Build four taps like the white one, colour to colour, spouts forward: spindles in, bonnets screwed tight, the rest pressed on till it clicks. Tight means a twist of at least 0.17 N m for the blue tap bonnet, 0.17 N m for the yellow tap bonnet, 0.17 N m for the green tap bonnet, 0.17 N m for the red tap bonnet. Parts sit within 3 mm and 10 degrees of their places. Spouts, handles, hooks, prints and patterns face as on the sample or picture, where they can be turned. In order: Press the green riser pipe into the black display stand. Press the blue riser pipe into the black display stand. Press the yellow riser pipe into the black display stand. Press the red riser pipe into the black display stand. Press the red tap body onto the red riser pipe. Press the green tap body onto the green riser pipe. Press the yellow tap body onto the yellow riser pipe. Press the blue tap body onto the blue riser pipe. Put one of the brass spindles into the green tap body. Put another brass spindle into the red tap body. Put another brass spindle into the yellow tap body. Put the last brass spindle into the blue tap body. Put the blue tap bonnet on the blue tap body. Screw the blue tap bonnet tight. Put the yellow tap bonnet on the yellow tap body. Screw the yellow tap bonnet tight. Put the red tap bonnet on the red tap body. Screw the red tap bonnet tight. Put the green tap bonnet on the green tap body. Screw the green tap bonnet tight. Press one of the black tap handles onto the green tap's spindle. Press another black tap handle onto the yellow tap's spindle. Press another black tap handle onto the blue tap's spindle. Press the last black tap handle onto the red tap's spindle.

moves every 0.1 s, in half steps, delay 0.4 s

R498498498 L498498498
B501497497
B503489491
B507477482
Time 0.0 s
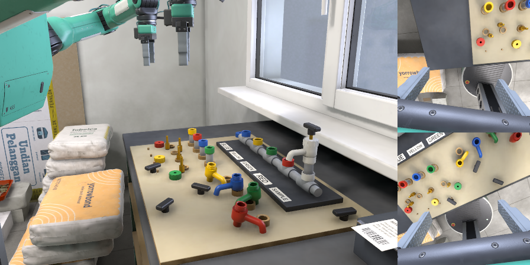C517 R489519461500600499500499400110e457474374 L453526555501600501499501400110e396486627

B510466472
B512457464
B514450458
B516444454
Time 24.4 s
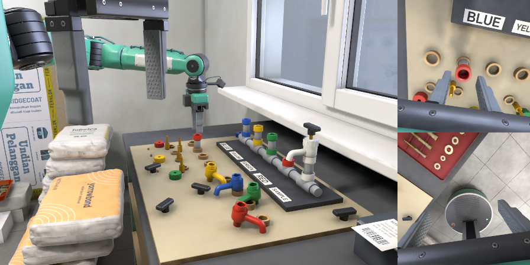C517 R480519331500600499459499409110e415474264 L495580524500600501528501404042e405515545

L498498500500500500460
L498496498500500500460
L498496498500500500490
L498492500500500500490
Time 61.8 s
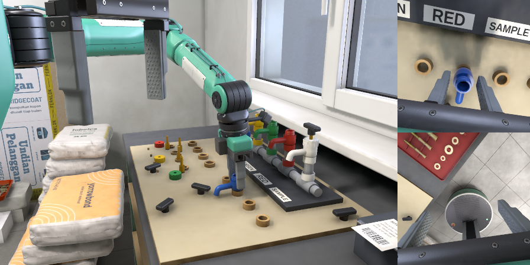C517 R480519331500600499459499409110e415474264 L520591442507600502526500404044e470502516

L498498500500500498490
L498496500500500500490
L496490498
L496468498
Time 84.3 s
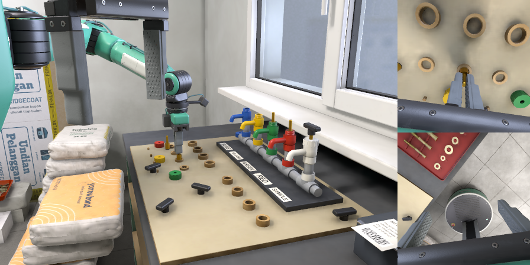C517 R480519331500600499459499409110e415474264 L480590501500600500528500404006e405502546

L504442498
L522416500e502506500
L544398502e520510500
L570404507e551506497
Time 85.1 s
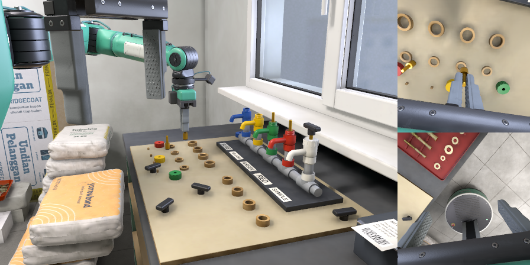C517 R480518331500600499459499409110e415474264 L488570502500600500528500404006e404503546

L611456511
L609462511
L604468510
L588476508
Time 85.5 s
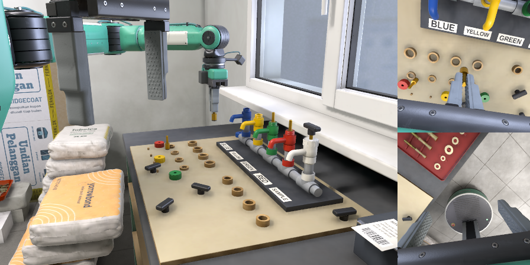C517 R480519331500600499459499409110e415474264 L512557505499600500528500404006e423503543

L566486506
L540496504
L518502504
L504502502
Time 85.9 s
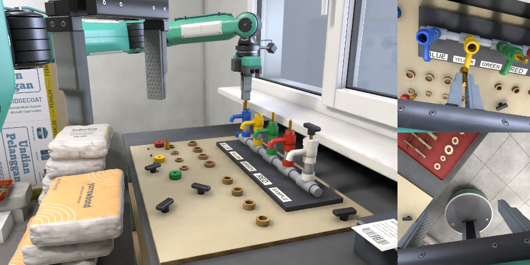C517 R480519331500600499459499409110e415474264 L535549507499600499528500404006e444502535

hold
hold
hold
L496510498
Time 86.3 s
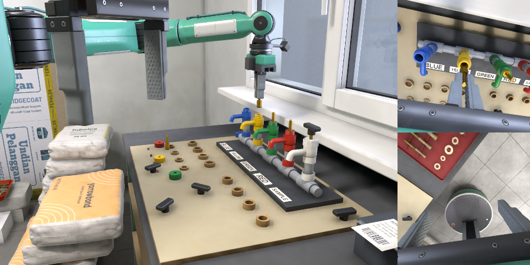C517 R480519331500600499459499409110e415474264 L544549508499600500528500404006e453501530

L496522496
L496526498
L496526500500500498500
L496526500
L498530500
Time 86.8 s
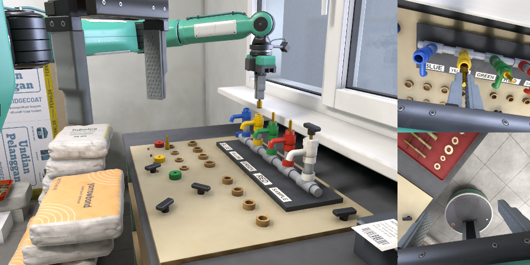C517 R480519331500600499459499409110e415474264 L544550507500600500528500404006e453501530

L498546500
L500556502
L502546502
hold
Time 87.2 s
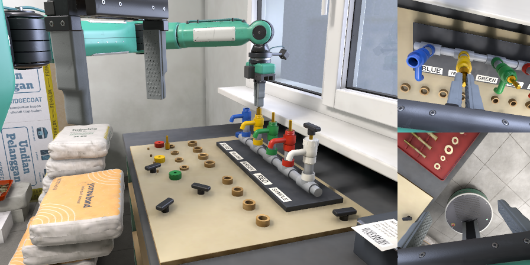C517 R480518331500600499459499409110e415474264 L543555507501600500528500404006e452502530

hold
hold
L498506500
L498500500500500498511
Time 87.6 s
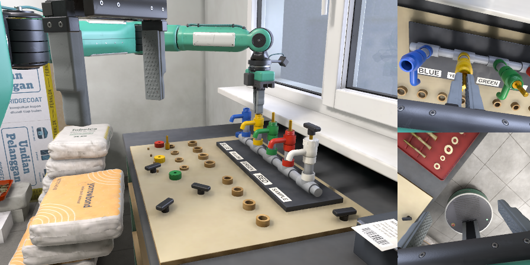C517 R480519331500600499459499409110e415474264 L543561507500600500528500404006e453503530

L498498500
L496494498
L494492495500500500500
L496490498
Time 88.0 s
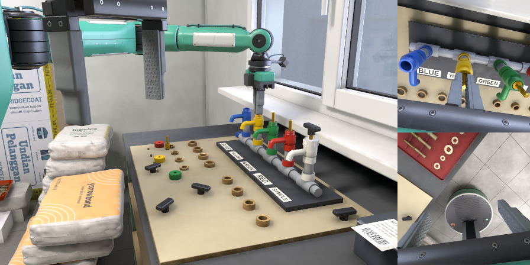C517 R480519331500600499459499409110e415474264 L543561507500600500528500404006e453503530

L498470498
L494450501500500500504
L467454509
L436474516
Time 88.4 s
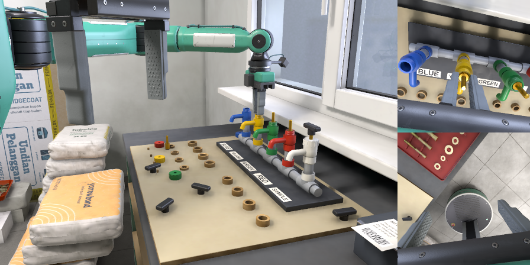C517 R480518331500600499459499409110e415474264 L543561507500600500528500404017e452503531

L409500527
Re504502502 L392522534e405504543
L386536535e398508540
L386542531e394506532
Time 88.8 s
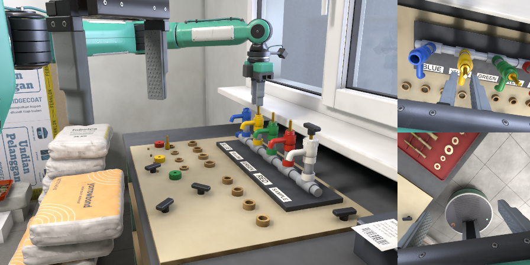C517 R480519331500600499459499409110e415474264 L541554508500600500528500404021e450502532

L386544533e395502526
L386542533e394502518
L386542533e394500512
L388542533e393494506
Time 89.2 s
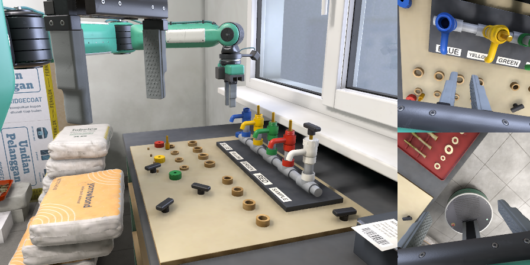C517 R480518331500600499459499409110e415474264 L519557515501600500528500404021e428503542

L392544532e400494500
L401542529500502500500e410498495
L419538522e428498495
L440532518e454498494
